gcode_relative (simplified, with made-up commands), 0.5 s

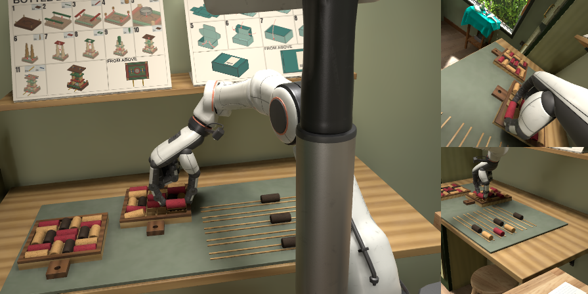R 673 201 72, 0 0 -100, 17 99 0, 29, tips 21 32 176, 21 100 178, 9 64 89, -14 61 79, -31 59 72. Base. Camera -401 340 629, 90 -23 -36, -27 -96 -6

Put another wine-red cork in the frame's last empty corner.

G91 G1 X0.3 Y-3.2 Z-14.8 A0.0 B0.0 C-0.3 S13.7
